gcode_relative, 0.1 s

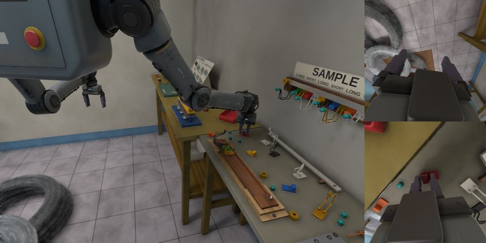R 474 -647 844, 21 -4 -98, -19 -98 0, 26. L 505 238 936, 0 0 -100, 0 -100 0, 94. Base. Camera -493 -440 1387, 88 13 -46, 15 -99 0

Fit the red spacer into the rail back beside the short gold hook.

T1 G91 G1 X0.0 Y0.0 Z0.0 A0.0 B0.0 C0.0 S0.0
